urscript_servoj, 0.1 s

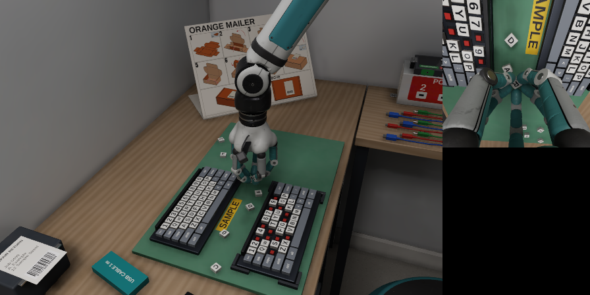R joints -25 61 87 0 33 67, 583 249 58, 0 0 -100, 75 -66 0, 16, tips 0 -16 147, 15 -5 146, 9 13 146, -9 13 147, -15 -5 146. Torso joints 865. Camera 269 909 625, 43 -71 -55, -87 -49 -4
servoj([-0.4431, 1.0584, 1.5145, -0.0016, 0.5693, 1.1621])
rq_move(229)
set_thumb([0.000, -0.016, 0.147])
set_index([0.015, -0.005, 0.146])
set_middle([0.009, 0.013, 0.146])
set_ring([-0.009, 0.013, 0.147])
set_little([-0.015, -0.005, 0.146])
set_torso([0.865])

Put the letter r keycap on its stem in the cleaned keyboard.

servoj([-0.5305, 1.0421, 1.5500, -0.0028, 0.5542, 0.9711])
rq_move(233)
set_thumb([0.000, -0.015, 0.146])
set_middle([0.009, 0.012, 0.146])
set_ring([-0.009, 0.012, 0.146])
set_little([-0.014, -0.004, 0.146])
